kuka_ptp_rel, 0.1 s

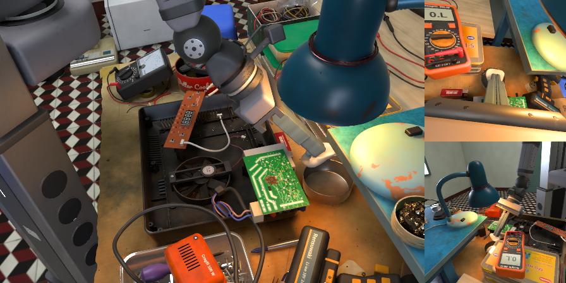R joints 86 47 118 158 29 -7, 148 -529 98, 23 -64 -73, -84 -51 18, 0. Torso joints 670. Camera -323 -656 562, 59 43 -68, 52 -85 -9

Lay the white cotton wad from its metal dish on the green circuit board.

PTP_REL {A1 1.47, A2 -2.78, A3 2.06, A4 -2.37, A5 -1.28, A6 3.66}
